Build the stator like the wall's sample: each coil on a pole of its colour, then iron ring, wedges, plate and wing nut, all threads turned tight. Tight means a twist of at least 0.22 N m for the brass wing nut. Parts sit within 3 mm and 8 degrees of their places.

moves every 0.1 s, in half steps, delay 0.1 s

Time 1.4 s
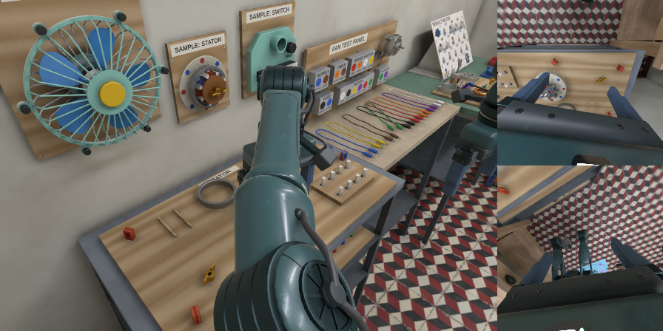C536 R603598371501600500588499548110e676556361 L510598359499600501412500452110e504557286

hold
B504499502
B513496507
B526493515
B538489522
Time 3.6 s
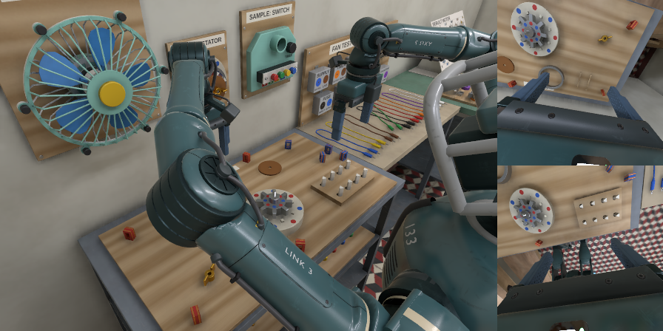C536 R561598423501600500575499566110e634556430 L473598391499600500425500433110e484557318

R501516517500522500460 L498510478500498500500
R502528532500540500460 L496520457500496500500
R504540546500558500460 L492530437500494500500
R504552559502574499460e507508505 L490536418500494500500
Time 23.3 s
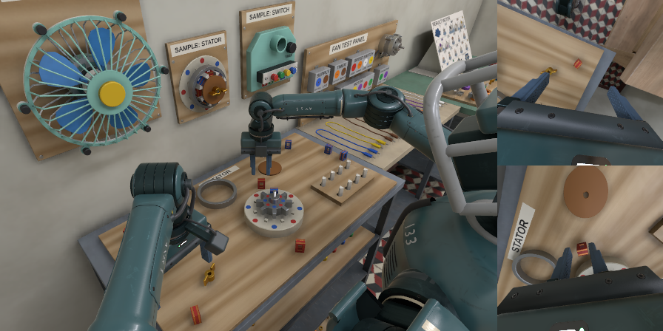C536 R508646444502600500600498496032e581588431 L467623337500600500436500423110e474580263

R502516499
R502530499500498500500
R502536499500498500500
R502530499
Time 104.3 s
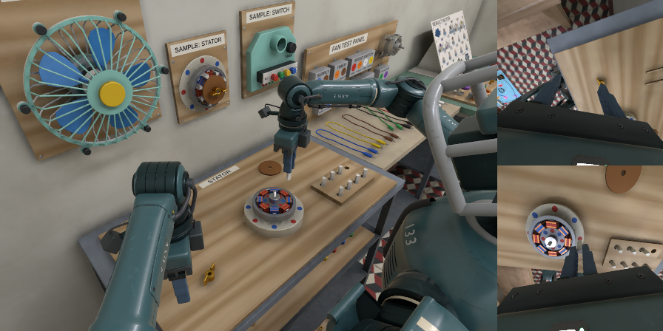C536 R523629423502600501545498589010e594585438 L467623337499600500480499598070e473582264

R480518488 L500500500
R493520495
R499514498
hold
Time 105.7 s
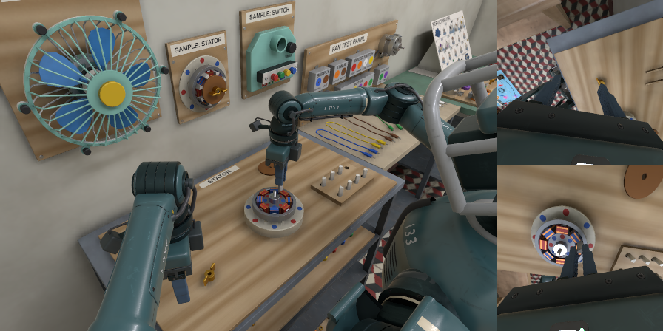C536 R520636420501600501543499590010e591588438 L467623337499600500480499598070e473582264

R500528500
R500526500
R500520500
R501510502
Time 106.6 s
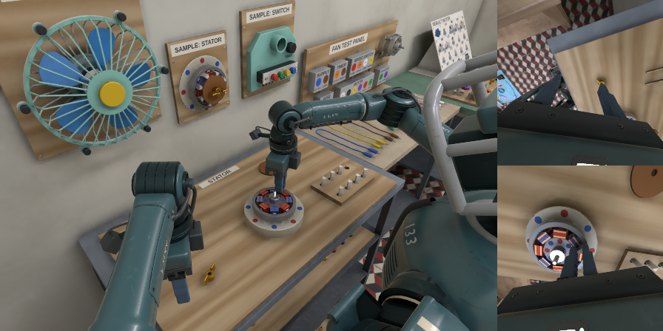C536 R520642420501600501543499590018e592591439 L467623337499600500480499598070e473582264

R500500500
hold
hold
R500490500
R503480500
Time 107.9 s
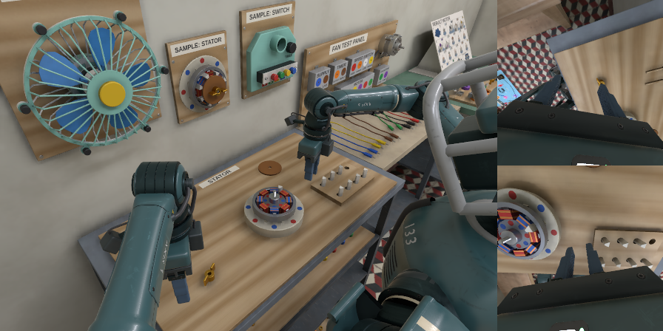C536 R548638431501600501557499582023e620590446 L467623337499600500480499598070e473582264

R605498544499518498500
R603498545502516499500
R601498542502516499500
R598500542499516498500
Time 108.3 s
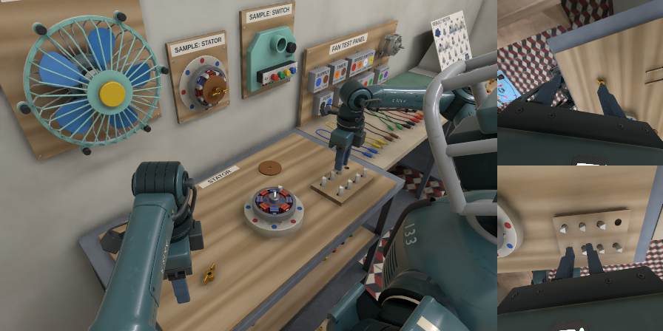C536 R571637441501600500567499574023e644594445 L467623337499600500480499598070e473582264

R586508536499516498500e585514475
R570522529500512497500
R546538519502508499500
R527550511
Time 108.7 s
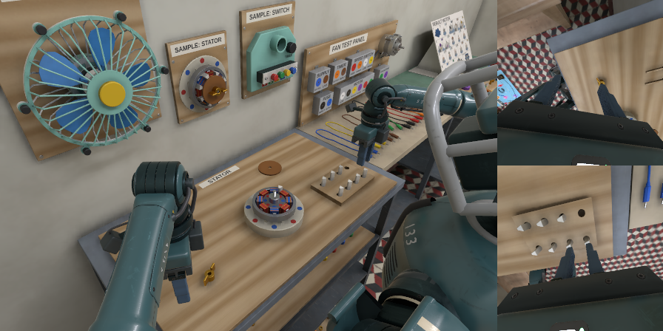C536 R587642447501600500574499567023e659598440 L467623337499600500480499598070e473582264

R512542506
R503530500
R500514500
R500504500
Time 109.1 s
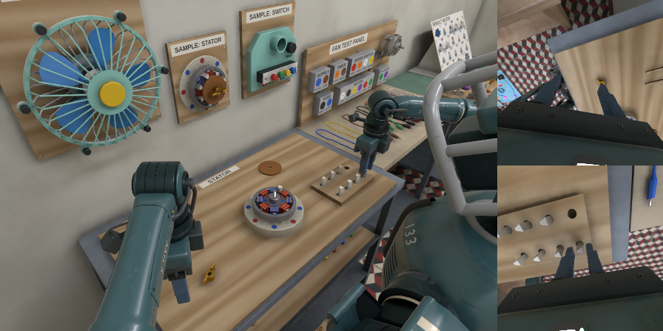C536 R588649447502600500574499567023e661600439 L467623337499600500480499598070e473582264

hold
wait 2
R498500501500500500477
hold
R500500500
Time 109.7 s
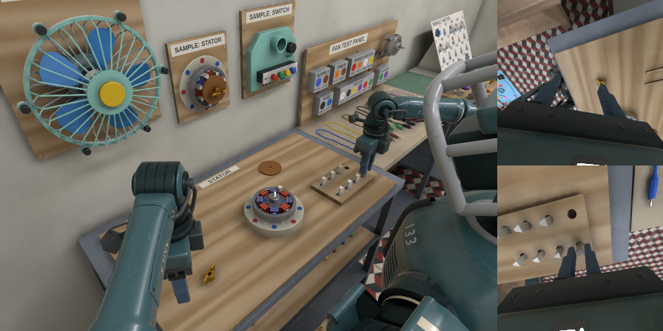C536 R588649448502600500574499567011e661600439 L467623337499600500480499598070e473582264

hold
hold
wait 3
R500490500
R499474498500502500500
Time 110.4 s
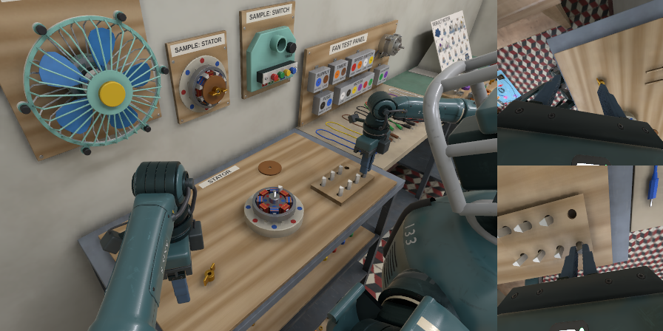C536 R588649448502600500574499567010e661600439 L467623337499600500480499598070e473582264

R496452498500504500500
R489434493500508500500
R475428485500524500500
R459430474500542500500e457462514
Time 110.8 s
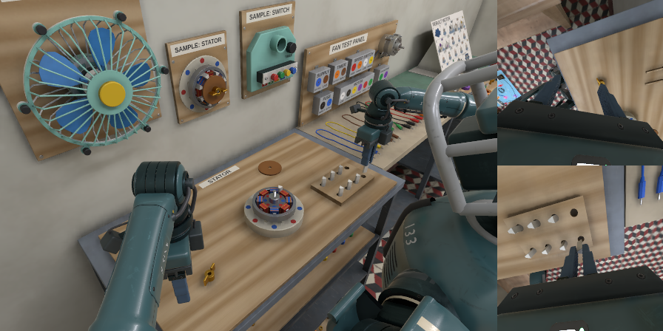C536 R586637446501600500578499562010e657596441 L467623337499600500480499598070e473582264

R439450462498560501500e439458516
R423472452498578501500e427464518
R414490448500588500500e417466515
R410498447500592500500e412464509
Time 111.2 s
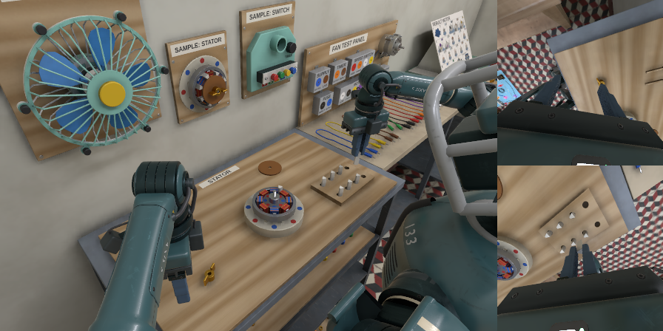C536 R572628438501600500599499516010e641587444 L467623337499600500480499598070e473582264

R410502447500592503500
R410502447500592503500
R412502445500594503500
R409502445501594502500
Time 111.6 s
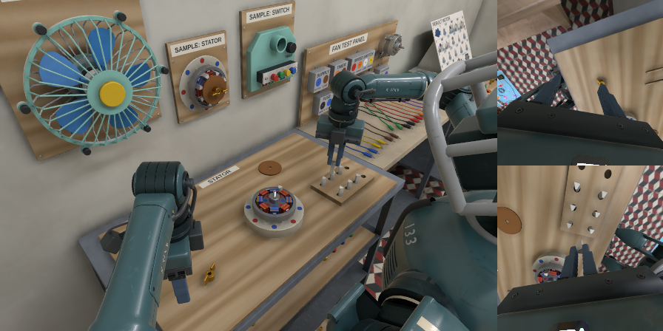C536 R552628426501600501586500449010e620581444 L467623337499600500480499598070e473582264

R410502447500592500500e403468473
R410504447500592500500e407468465
R412502445501594502500
R412502445501594502500
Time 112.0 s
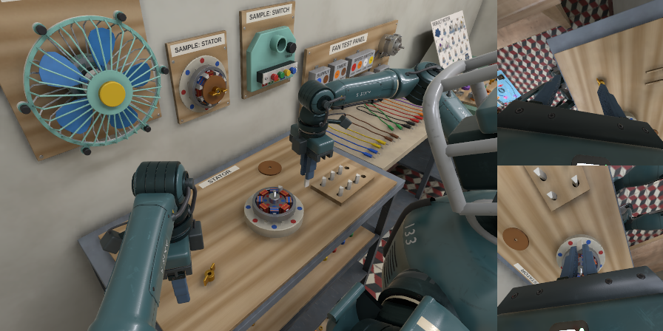C536 R532628414502600502531501405010e598574436 L467623337499600500480499598070e473582264

R418502450500586503500
R426502457500576503500
R444506466500560500500
R461510477500542500500
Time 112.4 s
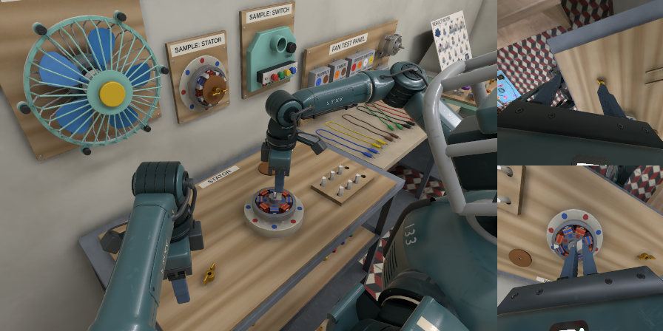C536 R514629403502600501470502404010e583572426 L467623337499600500480499598070e473582264

R478516489501522502500
R492520496501508502500
R499514498
hold
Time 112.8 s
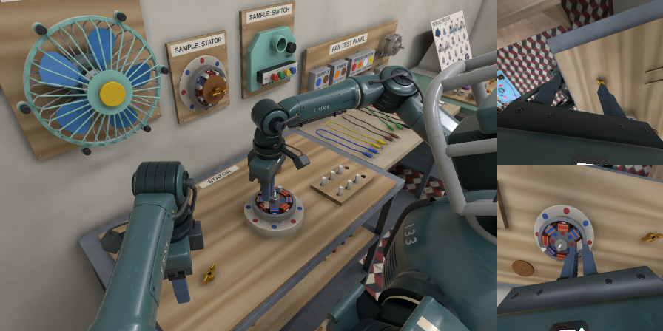C536 R510632401501600502456502410010e580573424 L467623337499600500480499598070e473582264

hold
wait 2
R502504499497500500500
R504508499
R504510502498500501500
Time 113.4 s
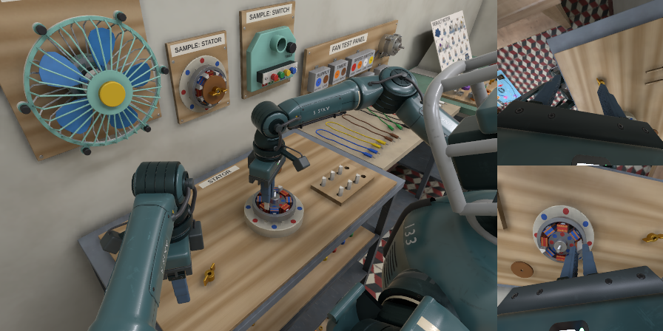C536 R510633401502600501456501410010e580574425 L467623337499600500480499598070e473582264

R504510505
R501512504
R501514504
R501520502
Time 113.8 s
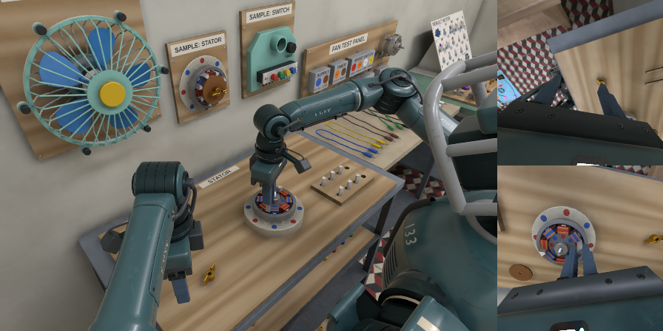C536 R511636402501600501456501410010e581575426 L467623337499600500480499598070e473582264

R502526499
R500526500
R500520500
R500510500
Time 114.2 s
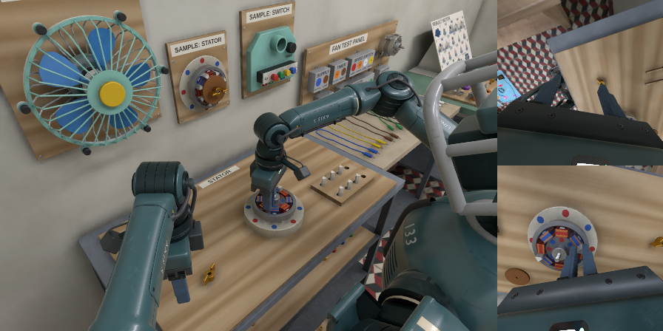C536 R511641402501600501456501410010e580578427 L467623337499600500480499598070e473582264

R500504500
hold
hold
R500500500
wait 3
R500500500500500500513
hold
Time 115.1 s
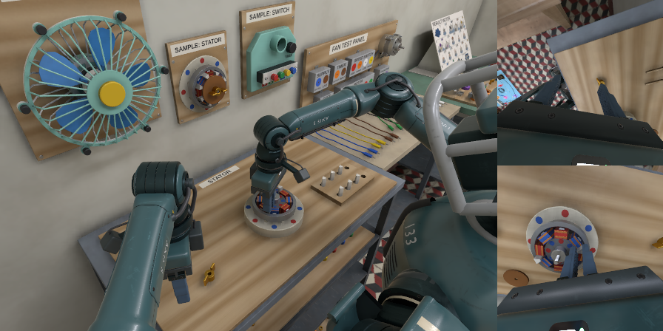C536 R511641402501600501456501410010e580578427 L467623337499600500480499598070e473582264

hold
hold
hold
hold
R500490500
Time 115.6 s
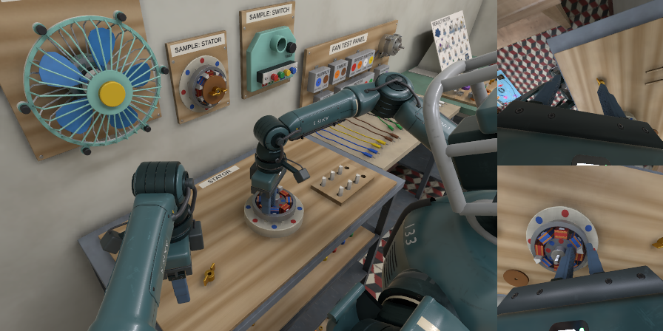C536 R511641402501600501456501410023e580578427 L467623337499600500480499598070e473582264

R501480502
R509466505500502500500
R520458512500504500500
R540466524500506500500
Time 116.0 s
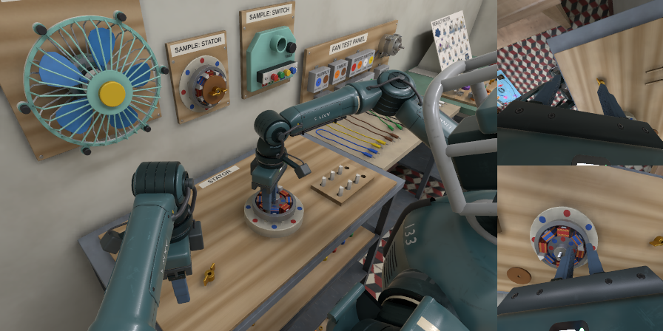C536 R512636403501600501455501410023e583574427 L467623337499600500480499598070e473582264

R562482535499510498500
R581492545499514498500
R591496552500516500500
R597498556500516500500
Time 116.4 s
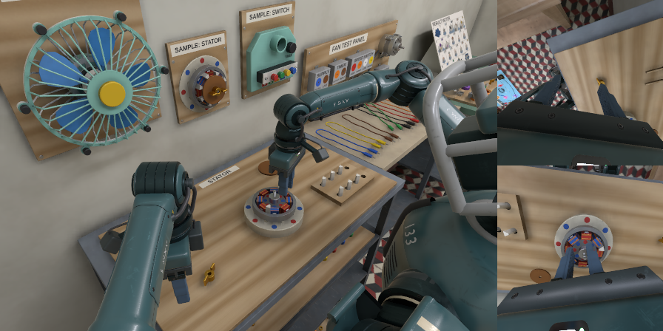C536 R527632411501600500448501415023e600572436 L467623337499600500480499598070e473582264

R597500556499516498500e604500529
R597498556499516498500
R598498554502516499500
R597498556502516499500
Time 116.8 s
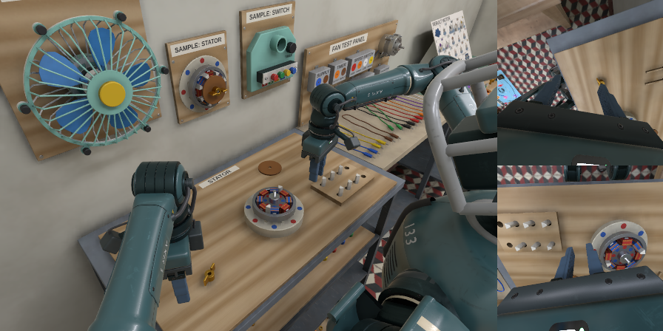C536 R549632423500600500438500422023e624574441 L467623337499600500480499598070e473582264

R597500556500516497500
R592506554499514498500
R586516549500514500500e591530491
R570534539502510499500
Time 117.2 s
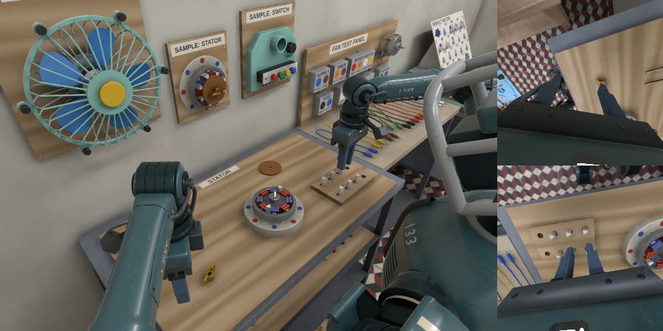C536 R570633435500600499429500430023e646581441 L467623337499600500480499598070e473582264

R550550529500508497500
R529558517
R515556509500502500500
R505544503
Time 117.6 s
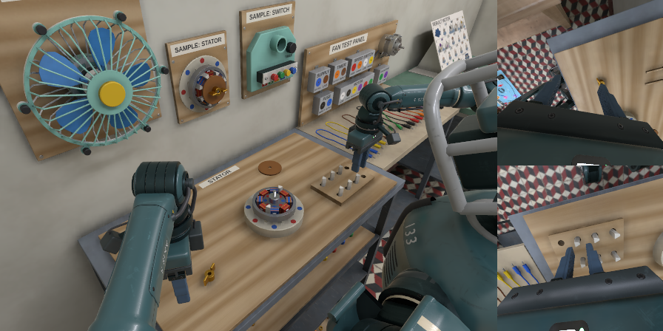C536 R580644440501600499425500433023e654588441 L467623338499600500480499598070e473582264

R502530499
R500514500
R500504500
hold
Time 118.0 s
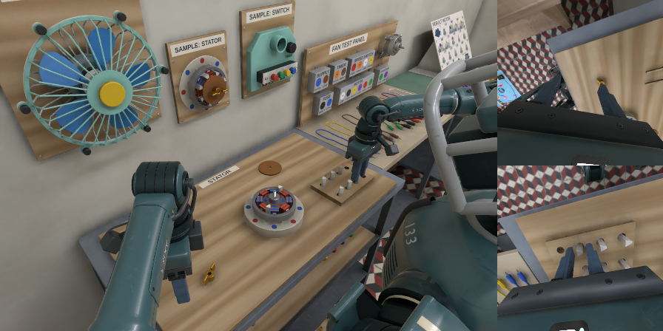C536 R580649440501600499425500434023e654589441 L467623337499600500480499598070e473582264

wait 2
R498500501500500500477
hold
R500500500
hold
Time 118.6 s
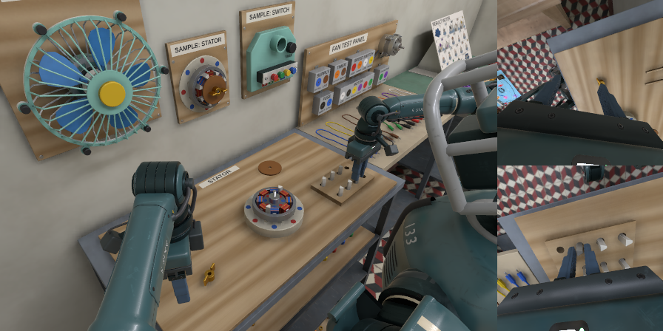C536 R580649440501600499425500434011e654589441 L467623337499600500480499598070e473582264

hold
hold
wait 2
R500490500
R500476500
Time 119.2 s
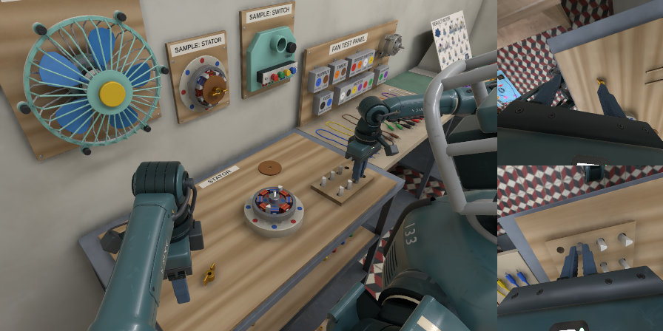C536 R580649440501600499425500434010e654589441 L467623338499600500480499598070e473582264

R497456500500498500500
R493438498500494500500
R482420491502484499500e479462496
R469412484502470499500e465452498
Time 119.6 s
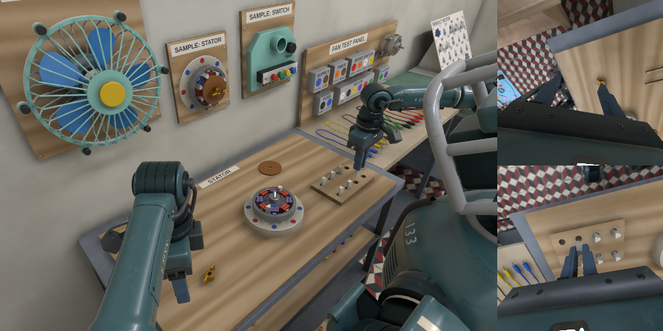C536 R578635440501600500429500429010e652584440 L468623338499600500480499598070e473582264

R451424478499450498500e447454502
R437446474499434498500
R425468468500424500500
R419484463500416500500
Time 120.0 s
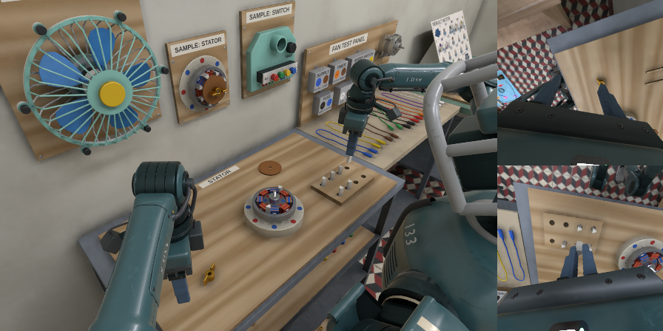C536 R565622434502600500469501405010e638575441 L467623337499600500480499598070e473582264

R417496461498412501500
R417502464498412501500e413492498
R417504464500412500500
R416502463500412500500
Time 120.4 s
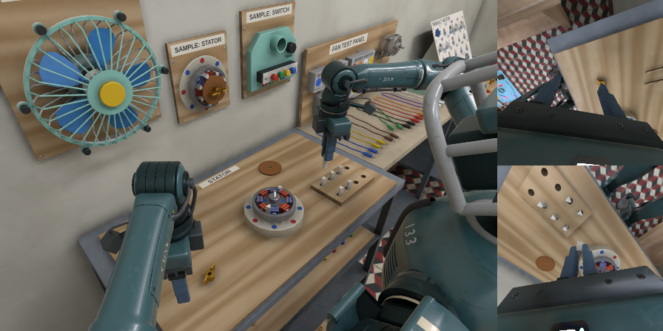C536 R546622426503600500536499407010e618574441 L467623337499600500480499598070e473582264

R417502464498412501500
R420502465498414501500
R419502463500412503500e419508476
R416502463500412503500e418508469
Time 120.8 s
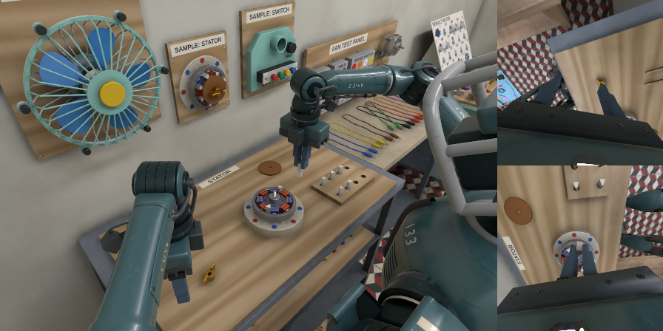C536 R528622418502600501586498450010e598576437 L467623338499600500480499598070e473582264

R417502464498414501500e420512465
R421504466498416501500
R432508470500426503500
R444516476501440502500
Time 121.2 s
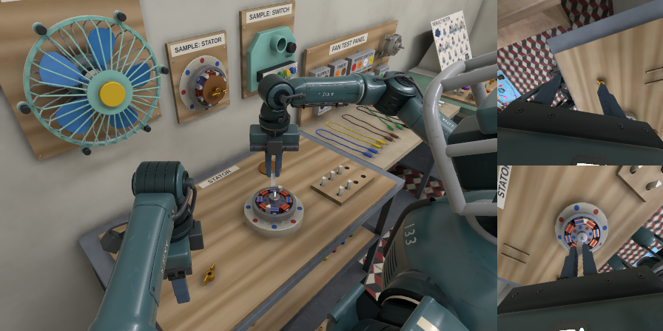C536 R510623410502600500600498510010e581579428 L467623337499600500480499598070e473582264

R461530483500456500500
R477544490500472500500
R489540496
R497528497500496503500
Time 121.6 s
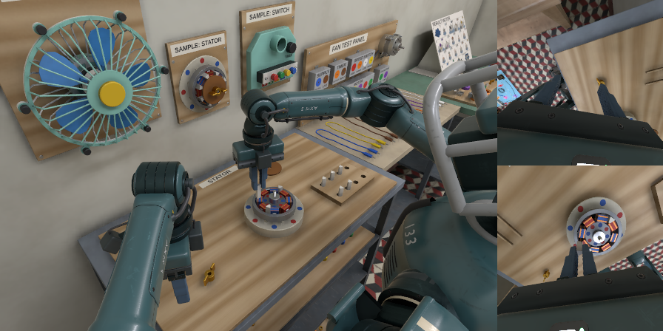C536 R504632407502600501595498532010e575584425 L467623338499600500480499598070e473582264

hold
R501504502500500500500
hold
R500500500
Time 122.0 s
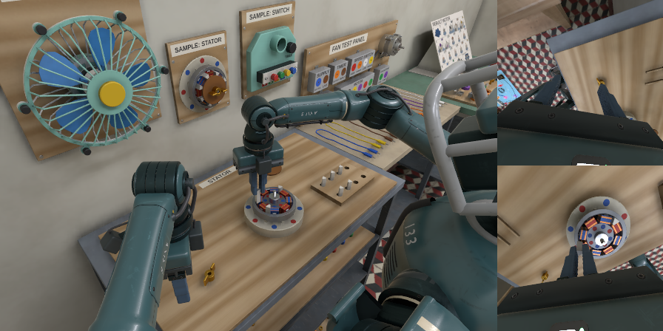C536 R504633407501600501594499533010e576585426 L467623337499600500480499598070e473582264

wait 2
R500504500
R503508500
R504508502
R505508503
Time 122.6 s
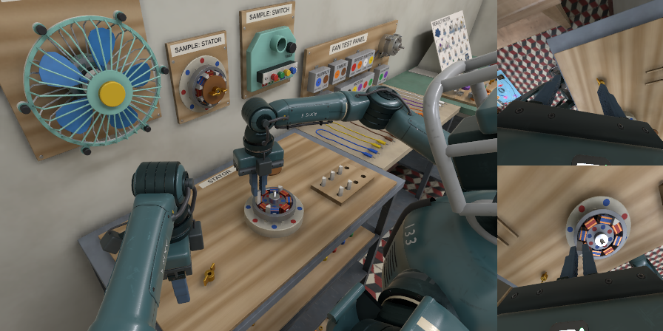C536 R505634408501600501594499533010e576585427 L467623337499600500480499598070e473582264

R504512502
R503516500
R503522500
R501526502
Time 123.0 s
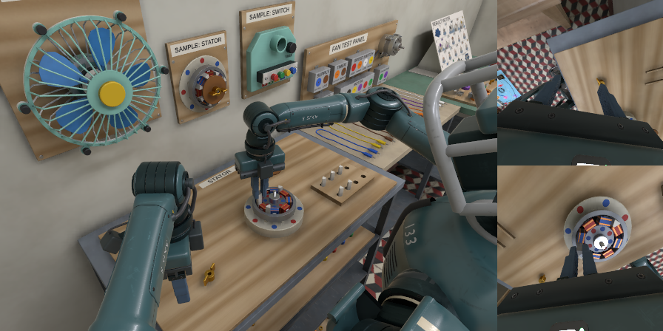C536 R506638408501600501594498533010e577587428 L467623337499600500480499598070e473582264

R500524500
R500520500
R500512500
hold
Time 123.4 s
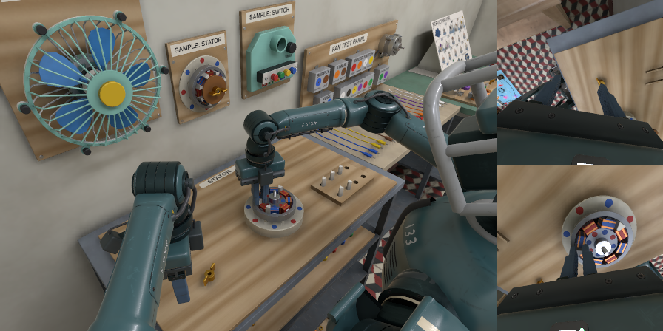C536 R506642408501600501594499533010e577589429 L467623337499600500480499598070e473582264

hold
R500502500500500500513
hold
hold
hold
